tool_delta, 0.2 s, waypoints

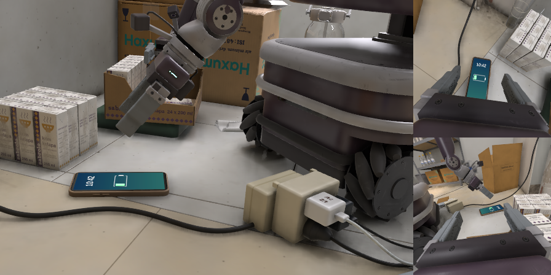R -72 167 967, -6 7 -100, -100 -4 5, 94. L -117 218 681, -63 77 -10, -14 2 99, 94. Camera 348, 2 34 94, 100 -6 0

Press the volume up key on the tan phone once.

R500500500500500500500 L499499493498500499500
